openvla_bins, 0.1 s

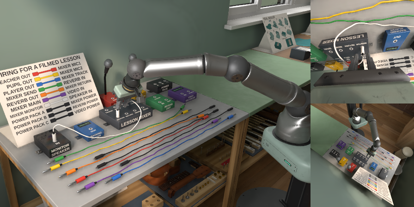R -142 7 1307, -34 60 72, -78 25 -57, 24. Base. Camera 687, 3 -90 -43

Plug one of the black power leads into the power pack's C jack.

128 124 126 126 129 128 55 128 128 128
